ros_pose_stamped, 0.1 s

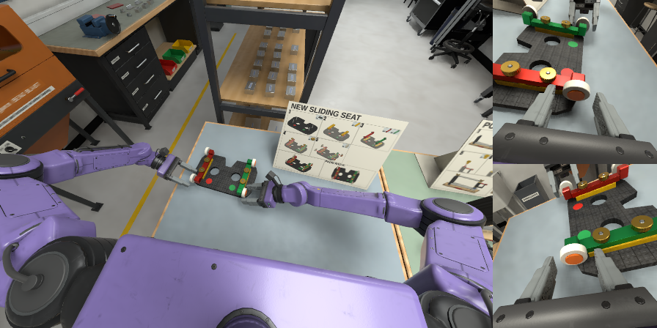R 366 46 40, 5 87 -49, 98 -14 -16, 59. L 403 302 41, -12 -86 -50, -99 14 0, 60. Base. Head 9 58. Camera 118 11 676, 52 8 -85, 16 -99 0
right_pose: {position: {x: 0.3660, y: 0.0457, z: 0.0398}, orientation: {x: -0.678, y: -0.535, z: -0.333, w: 0.378}}
right_gripper: {position: 0.0595}
left_pose: {position: {x: 0.4028, y: 0.3022, z: 0.0407}, orientation: {x: 0.568, y: -0.652, z: 0.328, w: 0.379}}
left_gripper: {position: 0.0597}
base: {forward: 0.0000, left: 0.0000, turn_left: 0.000}
head: {pan: 0.157, tilt: 1.014}

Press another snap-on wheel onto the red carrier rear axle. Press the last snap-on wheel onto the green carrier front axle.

right_pose: {position: {x: 0.3658, y: 0.0382, z: 0.0446}, orientation: {x: -0.677, y: -0.537, z: -0.335, w: 0.376}}
left_pose: {position: {x: 0.4032, y: 0.3100, z: 0.0451}, orientation: {x: 0.568, y: -0.652, z: 0.329, w: 0.379}}
